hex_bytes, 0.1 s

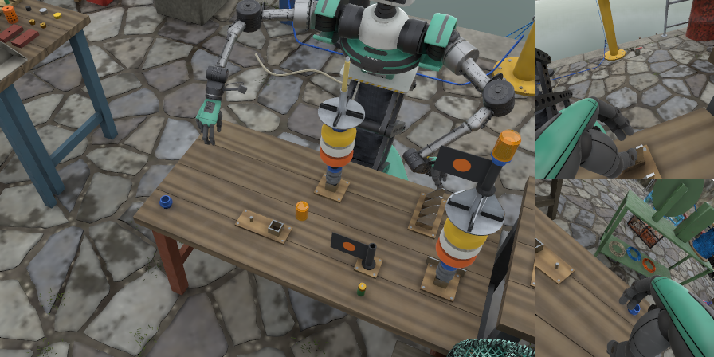R -214 1270 1310, 1 100 0, -35 0 -94, 54, tips 15 12 125, 24 81 125, 6 82 126, -10 40 66, -22 39 59. L 601 1391 1182, 42 89 -21, -44 0 -90, 18, tips 15 -30 124, 23 -63 125, 6 -64 125, -10 -40 66, -21 -39 60. Base. Camera 1523, -1 76 65, 100 2 0

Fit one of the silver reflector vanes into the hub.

7FF7FF804800800800705800800800800800800800800800800800800800800800800800800800800800D01800800800800800800800800800800800800800800800800800800
